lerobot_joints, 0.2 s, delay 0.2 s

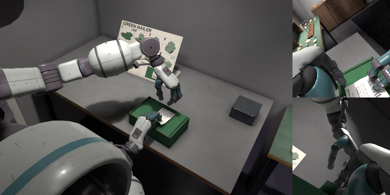R joints 11 12 -46 97 80 53 -78, 616 32 102, 93 -8 -35, 35 -3 94, 0, tips 21 50 152, 33 66 154, 9 68 154. L joints 59 27 -50 83 80 -78 -49, 702 37 165, 0 1 -100, -3 100 1, 26, tips 22 -35 153, 30 -81 155, 6 -81 154. Torso joints 562. Base. Camera -34 -365 900, 62 43 -66, 58 -81 2
{"right_j1.pos": 11.1, "right_j2.pos": 11.6, "right_j3.pos": -45.8, "right_j4.pos": 97.2, "right_j5.pos": 79.9, "right_j6.pos": 52.9, "right_j7.pos": -77.9, "right_grip.pos": 0, "right_thumb_x.pos": 20.5, "right_thumb_y.pos": 49.5, "right_thumb_z.pos": 152.3, "right_index_x.pos": 33.4, "right_index_y.pos": 66.1, "right_index_z.pos": 154.5, "right_middle_x.pos": 8.8, "right_middle_y.pos": 67.7, "right_middle_z.pos": 153.6, "left_j1.pos": 59.4, "left_j2.pos": 27.0, "left_j3.pos": -49.8, "left_j4.pos": 82.9, "left_j5.pos": 79.8, "left_j6.pos": -78.0, "left_j7.pos": -48.7, "left_grip.pos": 22, "left_thumb_x.pos": 21.6, "left_thumb_y.pos": -34.7, "left_thumb_z.pos": 153.3, "left_index_x.pos": 29.7, "left_index_y.pos": -81.1, "left_index_z.pos": 154.7, "left_middle_x.pos": 5.6, "left_middle_y.pos": -81.5, "left_middle_z.pos": 154.1, "t1.pos": 561.9, "forward.pos": 0.0, "left.pos": 0.0, "turn_left.pos": 0.0}

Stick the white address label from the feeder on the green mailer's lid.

{"right_j1.pos": 10.8, "right_j2.pos": 11.2, "right_j3.pos": -46.0, "right_j4.pos": 97.0, "right_j5.pos": 78.9, "right_j6.pos": 54.0, "right_j7.pos": -77.5, "right_grip.pos": 0, "right_thumb_x.pos": 20.0, "right_thumb_y.pos": 53.0, "right_thumb_z.pos": 150.7, "right_index_x.pos": 32.6, "right_index_y.pos": 63.4, "right_index_z.pos": 153.1, "right_middle_x.pos": 8.6, "right_middle_y.pos": 65.6, "right_middle_z.pos": 152.7, "left_j1.pos": 56.4, "left_j2.pos": 26.1, "left_j3.pos": -50.6, "left_j4.pos": 81.4, "left_j5.pos": 78.0, "left_j6.pos": -74.9, "left_j7.pos": -50.8, "left_grip.pos": 22, "left_thumb_x.pos": 21.7, "left_thumb_y.pos": -34.5, "left_thumb_z.pos": 153.4, "left_index_x.pos": 29.7, "left_index_y.pos": -81.2, "left_index_z.pos": 154.7, "left_middle_x.pos": 5.6, "left_middle_y.pos": -81.5, "left_middle_z.pos": 154.1, "t1.pos": 562.0, "forward.pos": 0.0, "left.pos": 0.0, "turn_left.pos": 0.0}
